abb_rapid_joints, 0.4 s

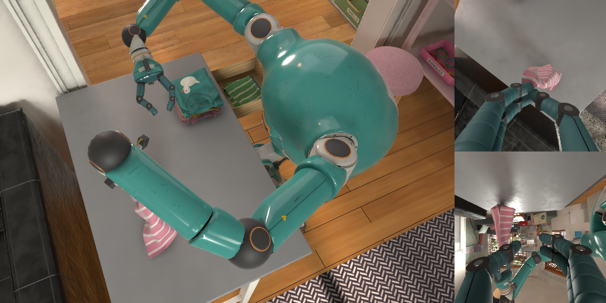R joints 100 93 -65 113 -15 52 9, 463 -110 898, -11 93 -35, -99 -11 0, 28, tips 0 -23 146, 12 22 146, -12 22 147. L joints 133 63 -62 78 109 -105 1, 578 145 981, 3 -23 -97, -63 75 -19, 0, tips 0 5 145, 12 -3 146, -12 -3 147. Torso joints 272. Base. Camera 480 542 1740, -16 -47 -87, -95 30 2
T_ROB_R: MoveAbsJ [100.0,92.7,-65.3,112.8,-15.4,51.5,8.7], vmax, fine, tool0;
T_ROB_R: g_MoveTo 28.0;
T_ROB_R: Set_thumb [0.0,-23.2,145.5];
T_ROB_R: Set_index [11.5,21.7,146.3];
T_ROB_R: Set_middle [-11.5,22.2,146.8];
T_ROB_L: MoveAbsJ [133.3,62.6,-61.6,77.8,108.8,-104.6,1.4], vmax, fine, tool0;
T_ROB_L: g_MoveTo 0.0;
T_ROB_L: Set_thumb [0.0,5.1,144.6];
T_ROB_L: Set_index [11.5,-3.2,146.0];
T_ROB_L: Set_middle [-11.5,-2.9,146.6];
Set_torso [271.6];
Set_base [0.0,0.0,0.0];

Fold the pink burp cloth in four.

T_ROB_R: MoveAbsJ [100.0,92.8,-65.3,112.8,-15.5,51.6,8.8], vmax, fine, tool0;
T_ROB_R: Set_thumb [0.0,-23.3,145.5];
T_ROB_R: Set_index [11.5,21.8,146.3];
T_ROB_R: Set_middle [-11.5,22.3,146.7];
T_ROB_L: MoveAbsJ [135.5,66.4,-56.9,83.7,114.8,-105.6,8.0], vmax, fine, tool0;
T_ROB_L: g_MoveTo 0.6;
T_ROB_L: Set_thumb [0.0,-18.1,130.3];
T_ROB_L: Set_index [11.5,14.9,135.8];
T_ROB_L: Set_middle [-11.5,17.0,135.1];
Set_base [-0.1,0.0,0.0];
